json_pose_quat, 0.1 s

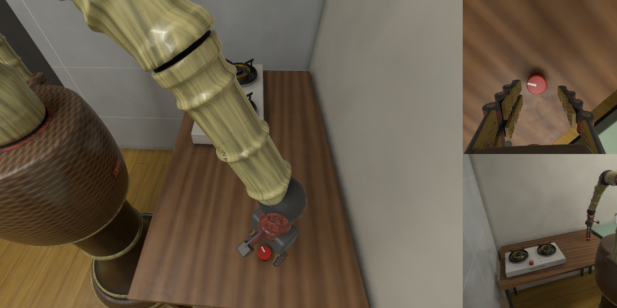R 618 -238 866, -1 0 -100, 60 -80 -1, 58. Base. Camera 531 -429 1501, 2 64 -77, 100 -6 -3
{"arm": {"position": [0.618, -0.238, 0.866], "rotation": [0.002, -0.949, -0.315, 0.002], "gripper": 0.058}, "base": [0.000, 0.000, 0.000]}

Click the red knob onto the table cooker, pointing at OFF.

{"arm": {"position": [0.618, -0.235, 0.861], "rotation": [0.003, -0.949, -0.315, 0.002]}}
